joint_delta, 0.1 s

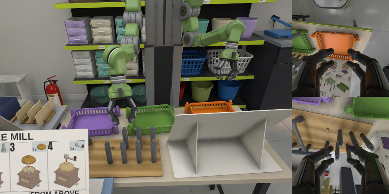R joints 9 12 27 64 155 102 40, 635 -261 157, 33 6 -94, -16 99 0, 34, tips 18 -25 147, 18 25 146, -18 25 146, -18 -25 146. L joints 31 -37 40 112 150 133 18, 357 270 194, 29 -18 -94, 0 98 -19, 34, tips 18 25 147, 18 -25 147, -18 -25 147, -18 25 147. Torso joints 773. Base. Camera 1258 -190 613, -87 3 -50, 5 100 -3

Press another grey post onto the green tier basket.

R499499499501500497502501t500500500i500500500m500500500r500500500 L499501500499500500501501t500501500i500500500m500500500r500500500 B500500500
